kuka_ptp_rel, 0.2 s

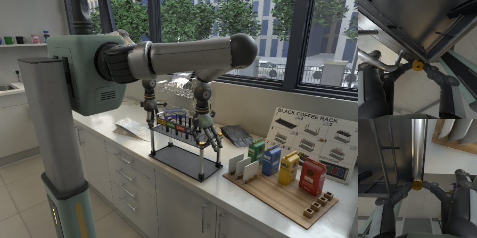R joints 104 58 -122 126 -69 -6 -122, 404 -283 204, 1 0 -100, 13 -99 0, 19, tips 0 -20 144, 23 83 143, 0 17 146, -23 86 142. L joints 106 19 -122 121 -59 0 -133, 394 74 205, -2 -1 -100, -78 -62 2, 19, tips 0 20 144, 23 -81 143, 0 -16 146, -23 -84 143. Torso joints 869. Base. Camera -325 -874 661, 66 67 -34, 71 -71 -2

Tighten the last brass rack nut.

R: PTP_REL {A1 0.64, A2 -0.17, A3 -0.89, A4 -0.22, A5 0.56, A6 0.40, A7 -11.26}
R: GRIP(20.2)
R: SET_thumb({thumb_x 0.0, thumb_y -4.1, thumb_z 1.0})
R: SET_index({index_x 0.0, index_y 1.6, index_z -0.8})
R: SET_middle({middle_x 0.0, middle_y 5.0, middle_z 1.5})
R: SET_ring({ring_x 0.0, ring_y 1.2, ring_z -0.9})
L: PTP_REL {A1 -1.04, A2 0.63, A3 1.12, A4 0.15, A5 -1.14, A6 -0.99, A7 11.49}
L: GRIP(19.8)
L: SET_thumb({thumb_x 0.0, thumb_y 3.4, thumb_z 1.0})
L: SET_index({index_x 0.0, index_y -2.0, index_z -1.1})
L: SET_middle({middle_x 0.0, middle_y -5.7, middle_z 1.6})
